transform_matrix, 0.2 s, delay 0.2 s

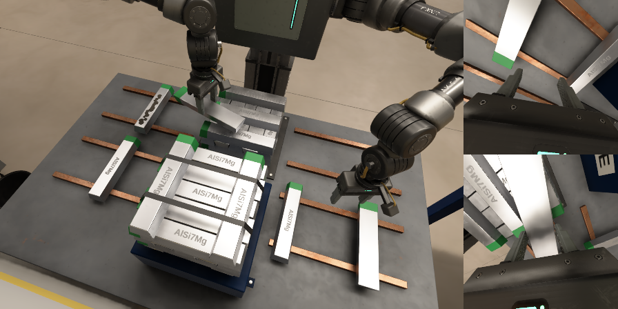R 389 -115 192, 0 0 -100, 95 -30 0, 54. L 549 353 127, -1 0 -100, 31 -95 0, 70. Base. Camera 936 121 788, -54 -15 -83, -29 96 2
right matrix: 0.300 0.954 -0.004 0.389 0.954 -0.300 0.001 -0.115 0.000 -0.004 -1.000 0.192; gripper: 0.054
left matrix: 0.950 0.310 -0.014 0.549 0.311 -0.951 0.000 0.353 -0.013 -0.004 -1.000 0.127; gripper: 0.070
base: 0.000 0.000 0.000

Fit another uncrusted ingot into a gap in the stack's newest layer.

right matrix: 0.035 0.999 0.002 0.380 0.999 -0.035 0.000 -0.025 0.000 0.002 -1.000 0.195; gripper: 0.044
left matrix: 0.999 0.043 -0.004 0.601 0.043 -0.999 0.004 0.425 -0.004 -0.004 -1.000 0.111
